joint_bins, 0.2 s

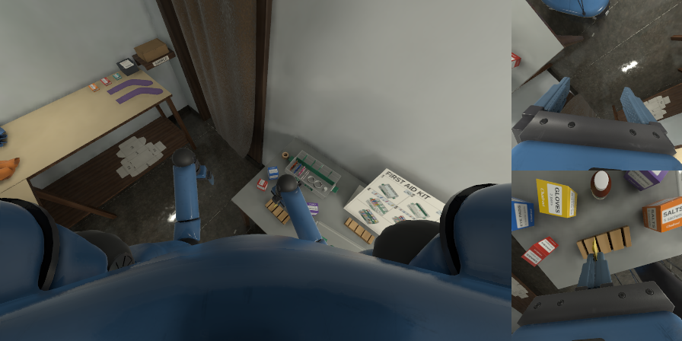R joints -18 -12 111 0 -98 -107, 348 -126 122, 1 1 -100, -82 -57 -1, 5. L joints 5 0 112 0 -110 -5, 435 247 196, 4 1 -100, 0 100 1, 94. Torso joints 831. Base. Camera 94 -2 938, 47 -1 -88, -3 -100 0

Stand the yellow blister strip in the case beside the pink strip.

143 135 127 129 121 166 17 128 128 128 128 128 128 255 128 128 128 128
